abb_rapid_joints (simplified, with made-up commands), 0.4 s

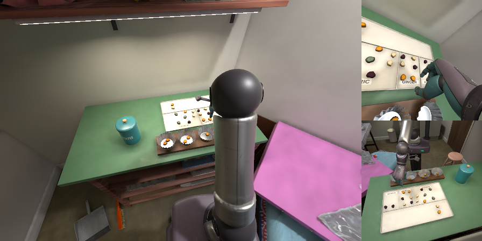R joints -10 31 -21 101 17 15 -3, 609 -69 94, -1 1 -100, 96 -29 -1, 18, tips 15 24 124, 15 70 125, 7 43 74, -10 41 66, -22 39 60. Torso joints 647. Base. Camera 21 150 691, 67 -3 -74, -5 -100 0
MoveAbsJ [-9.8,30.8,-21.4,100.7,16.7,14.7,-2.9], v10, fine, tool0;
g_MoveTo 17.5;
Set_thumb [14.9,23.9,124.1];
Set_index [14.9,69.9,125.5];
Set_middle [6.6,42.9,74.2];
Set_ring [-9.7,40.8,65.6];
Set_little [-21.6,39.5,59.7];
Set_torso [646.8];
Set_base [0.0,0.0,0.0];

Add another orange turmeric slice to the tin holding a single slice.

MoveAbsJ [-24.9,43.1,-39.2,95.3,18.3,17.2,19.1], v200, fine, tool0;
g_MoveTo 17.7;
Set_thumb [15.2,24.3,124.1];
Set_index [14.8,69.9,124.7];
Set_middle [6.6,43.1,74.4];
Set_little [-21.3,39.5,59.4];
Set_base [0.1,0.0,0.0];
